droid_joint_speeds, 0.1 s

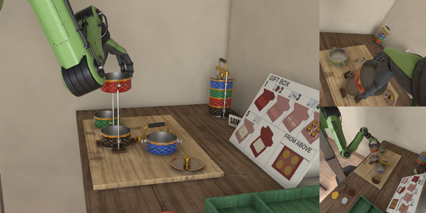R joints -9 25 135 -97 44, 393 -285 1068, 0 -1 -100, 83 -55 0, 96, tips 13 -14 122, 22 101 125, 4 103 128, -14 101 123. Torso joints 897. Base. Camera -803 -667 1322, 94 17 -28, 18 -98 2

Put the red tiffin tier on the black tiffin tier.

[-0.04, -0.04, -0.08, 0.11, -0.01, 0.10, 0.000, 0.000, 0.000, 0.000, 0.000, 0.000, 0.000, 0.000, 0.000, 0.000, 0.000, 0.000, 0.000, 0.000, 0.000, 0.00]
